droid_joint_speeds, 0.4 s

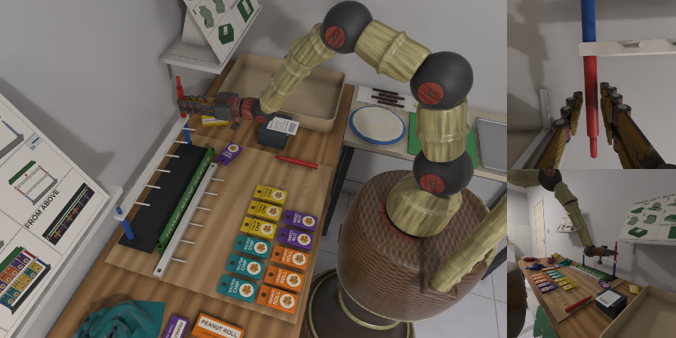R joints 24 23 48 83 -26 -58 11, 795 -220 1024, 99 -2 -16, 2 100 0, 28. Torso joints 256. Base. Camera 321 667 1832, 16 -63 -76, -96 -28 2

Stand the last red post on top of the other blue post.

[0.03, -0.32, 0.05, 0.34, 0.09, 0.21, -0.11, 0.79, 0.000, 0.000, 0.000, 0.000]
